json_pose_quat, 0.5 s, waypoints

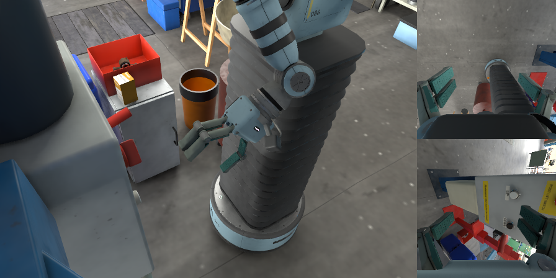R 326 -521 1203, -6 -77 -64, -4 -63 77, 120. L 552 212 1274, 0 0 -100, 0 -100 0, 120. Camera 664 -722 1707, -57 35 -74, 51 86 2
{"right": {"position": [0.326, -0.521, 1.203], "rotation": [0.427, 0.904, -0.032, -0.015], "gripper": 0.120}, "left": {"position": [0.552, 0.212, 1.274], "rotation": [0.000, -1.000, 0.000, 0.001], "gripper": 0.120}}

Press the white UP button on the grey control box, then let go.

{"done": true}
